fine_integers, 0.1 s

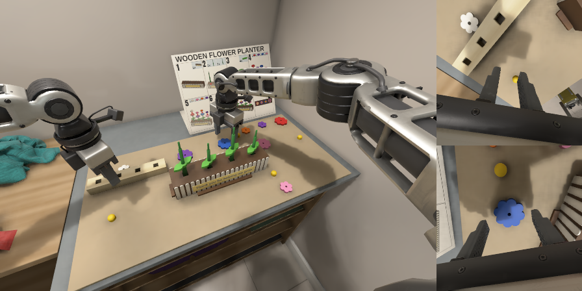R 583 -148 871, 0 0 -100, -85 -52 0, 69. L 430 188 932, 0 0 -100, -78 -63 0, 29. Base. Head -13 44. Camera 120 -18 1286, 70 -16 -69, -22 -98 0
58267,-14827,87121,-27394,15357,-74,6871,42969,18795,93153,-28347,13537,-16,2871,0,0,0,-2208,7670

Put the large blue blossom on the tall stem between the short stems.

58258,-14819,84936,-27397,15354,-66,6871,42985,18791,93146,-28353,13530,-7,2870,0,0,4,-2222,7664
